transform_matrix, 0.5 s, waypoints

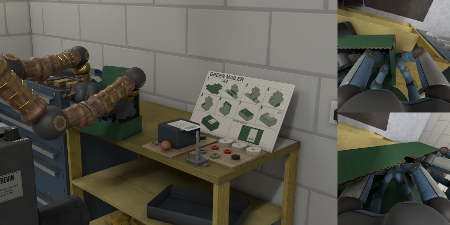R 757 -4 25, -2 61 -79, 45 72 54, 16, tips 0 -16 176, 20 0 178, 0 19 179, -19 0 178. L 724 84 31, 14 -2 -99, -85 51 -13, 15, tips 0 19 173, 15 -3 171, 3 -16 172, -15 6 171. Base. Camera -244 -1490 573, 64 72 -27, 74 -67 0
right matrix: -0.895 0.446 -0.022 0.757 0.341 0.715 0.610 -0.004 0.287 0.538 -0.792 0.025; gripper: 0.016; thumb: 0.000 -0.016 0.176; index: 0.020 0.000 0.178; middle: 0.000 0.019 0.179; ring: -0.019 0.000 0.178
left matrix: -0.510 -0.850 0.136 0.724 -0.859 0.512 -0.022 0.084 -0.051 -0.128 -0.990 0.031; gripper: 0.015; thumb: 0.000 0.019 0.173; index: 0.015 -0.003 0.171; middle: 0.003 -0.016 0.172; ring: -0.015 0.006 0.171
base: 0.000 0.000 0.000

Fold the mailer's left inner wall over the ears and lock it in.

right matrix: -0.892 0.451 -0.025 0.756 0.344 0.715 0.608 -0.003 0.293 0.534 -0.793 0.011; gripper: 0.051; thumb: 0.000 -0.052 0.189; middle: 0.000 0.020 0.179; ring: -0.022 -0.001 0.181
left matrix: -0.490 -0.860 0.142 0.722 -0.871 0.490 -0.033 0.089 -0.042 -0.140 -0.989 0.069; gripper: 0.013; thumb: 0.000 0.017 0.171; index: 0.014 -0.003 0.170; middle: 0.003 -0.015 0.172; ring: -0.015 0.004 0.171
